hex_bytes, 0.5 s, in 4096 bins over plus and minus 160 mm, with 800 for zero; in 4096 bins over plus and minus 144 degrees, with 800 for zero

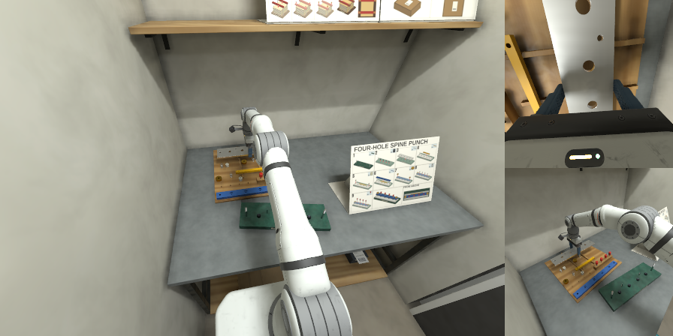R -19 612 829, -2 99 11, -16 -12 98, 80. Base. Camera 692, 0 67 74, 100 0 0

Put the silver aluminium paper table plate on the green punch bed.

7662C06BB7FF7FA8345FF800800800
